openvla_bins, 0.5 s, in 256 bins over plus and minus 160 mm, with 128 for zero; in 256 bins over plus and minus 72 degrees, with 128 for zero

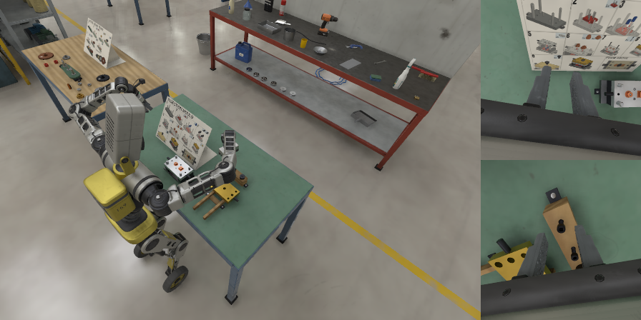R -73 2 1487, -7 64 77, 80 -43 43, 38. L -531 -312 1430, 34 34 88, 59 65 -48, 28. Base. Camera 2108, 7 -64 -77

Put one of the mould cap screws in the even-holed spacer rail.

127 138 141 128 127 127 89 128 128 128 128 128 128 64 128 128 128
